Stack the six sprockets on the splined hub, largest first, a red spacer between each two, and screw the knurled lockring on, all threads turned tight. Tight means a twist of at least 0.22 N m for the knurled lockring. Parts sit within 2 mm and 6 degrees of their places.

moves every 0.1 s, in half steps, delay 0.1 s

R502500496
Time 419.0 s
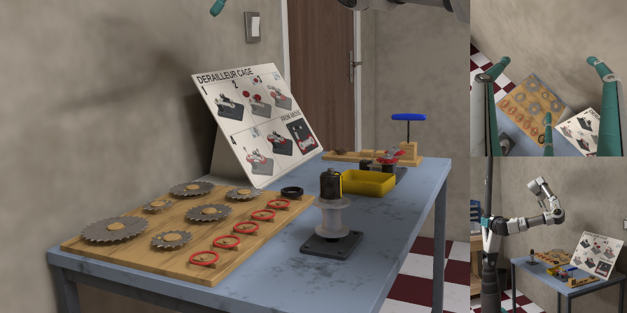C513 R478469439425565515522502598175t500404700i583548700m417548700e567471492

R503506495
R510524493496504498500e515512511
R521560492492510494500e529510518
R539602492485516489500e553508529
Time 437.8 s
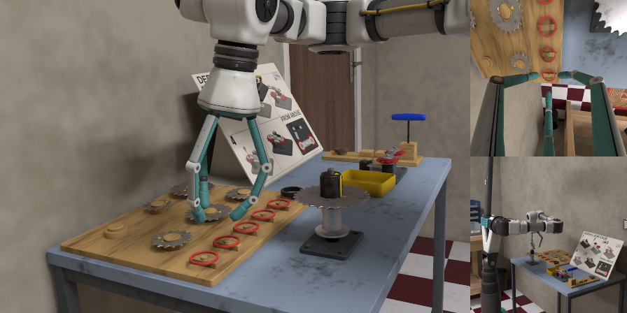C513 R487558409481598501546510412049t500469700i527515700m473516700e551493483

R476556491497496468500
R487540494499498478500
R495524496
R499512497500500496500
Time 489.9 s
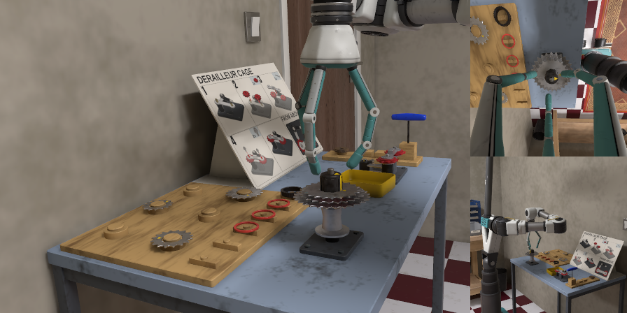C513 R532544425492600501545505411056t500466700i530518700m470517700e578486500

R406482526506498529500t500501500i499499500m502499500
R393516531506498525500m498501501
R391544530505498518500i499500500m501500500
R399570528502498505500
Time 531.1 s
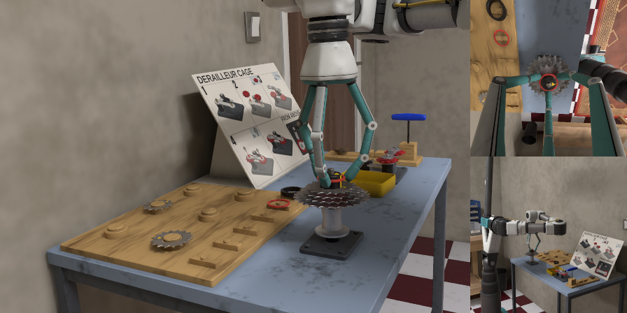C513 R534552425500600500553500415039t500475699i522513699m477514699e578489500

Rt500501500i498499500m502499500
Rt500499500i501500500m499500500
Rt500499500i501501500m499500500
Rt500498500i502501500m498501500
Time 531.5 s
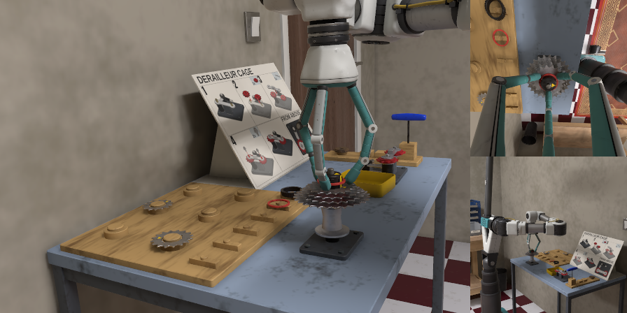C513 R534553425500600500553500415041t500473699i523513699m475514699e578490500

Rt500498500i502501500m498501500
Rt500498500i502501500
Rt500498500i502501500
Rt500498500i502501500
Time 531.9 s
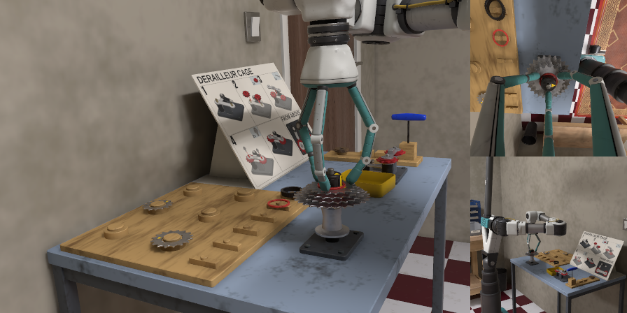C513 R534553425500600500553500415046t500471699i525514699m474515699e578490500

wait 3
R500486496500498500500t500494500i505503500m495503500
R497470496501498503500t500488500i510506500m490506500
R488450497502498514500t500489500i510506500m490506500
R478442496504498529500t500493500
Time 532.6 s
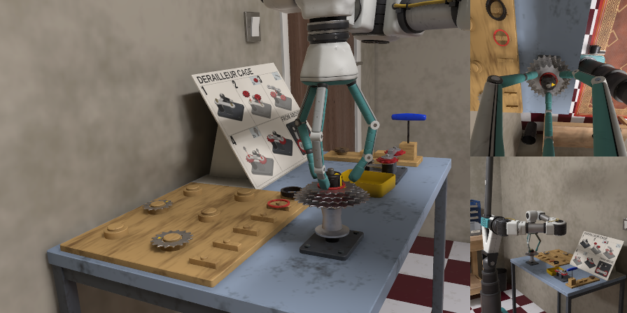C513 R534551425500600500554500416059t500464699i531518699m469518699e578489500

R449448496505498540500
R419462498507498547500i501500500
R390482499507498547500
R375498499507498545500
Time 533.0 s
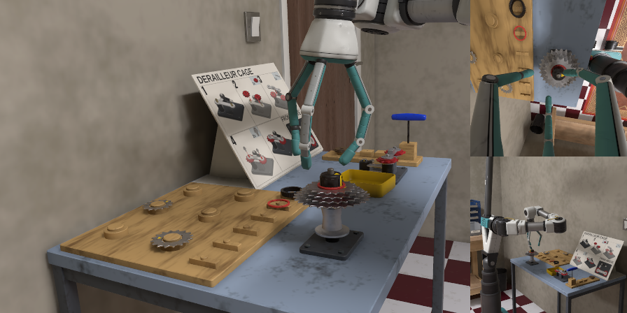C513 R526543425482598503553512416073t500457699i537522699m463521699e579484500

R368514500505498540500e481518493
R368526500505498531500
R365538501503496517500
R365546501502496501500
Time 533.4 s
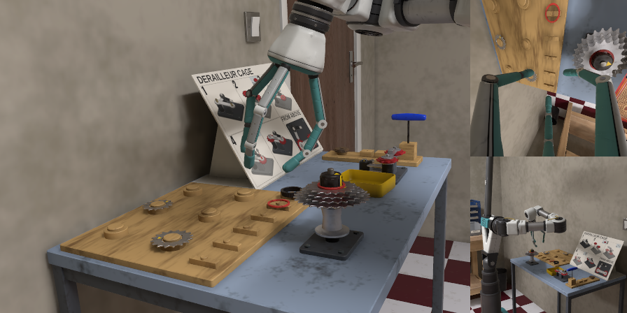C513 R505543426461592505550526417073t500457699i537521699m463521699e575485499

R364554502501496485500
R369562502498498472500
R382570502495498463500
R398574501494498457500
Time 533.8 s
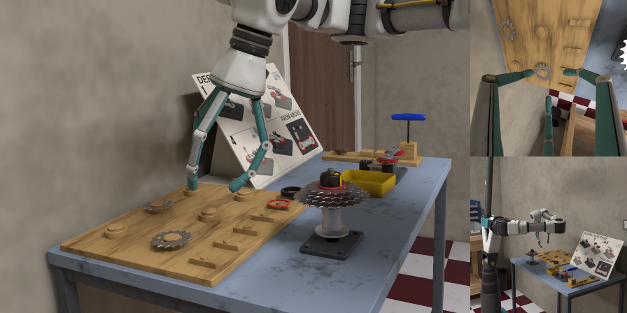C513 R486549426463593505552525419073t500457699i537521699m463521699e563490492

R422572501494498455500
R445566499495498458500
R470552499496500467500
R486540498498500477500
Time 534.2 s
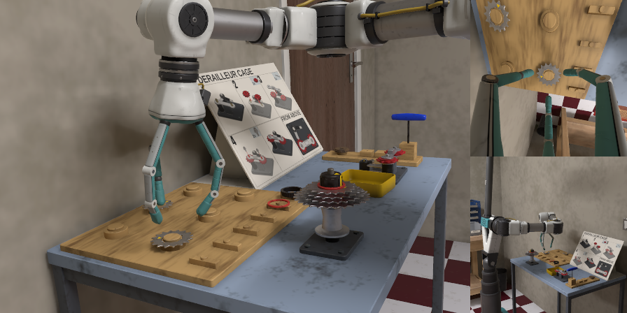C513 R471561427486599502557510419073t500457699i537521699m463521699e549495481

hold
R499512497
R502504496501500498500
hold
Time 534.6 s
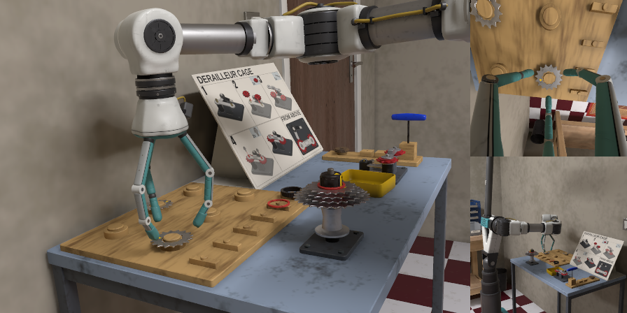C513 R469567427499600500558500419073t500457699i537521699m463521699e544497477

hold
hold
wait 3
R501510498
R503520499
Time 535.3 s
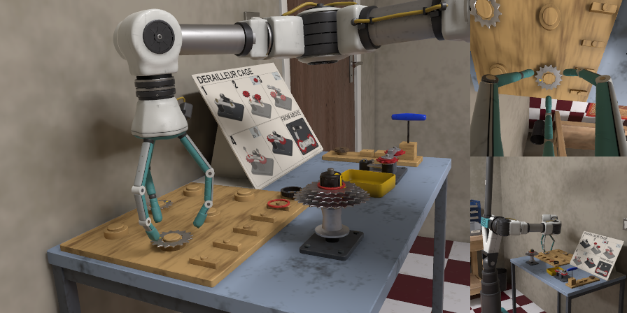C513 R469567426500600500558500419073t500457699i537521699m463521699e544497476

R503528499
R503530499
R502524496
R502518496
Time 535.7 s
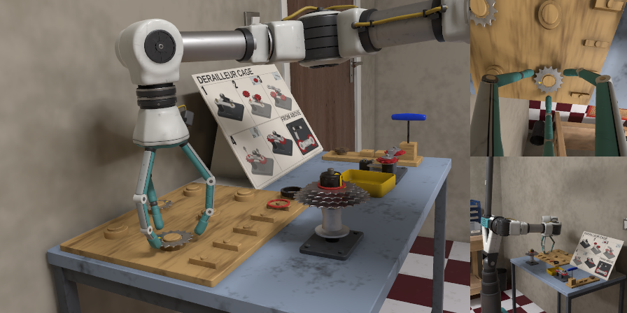C513 R469571427500600500558500419073t500457699i537521699m463521699e544499476

hold
hold
R501502498
Rt500505500i496498500m504498500
hold
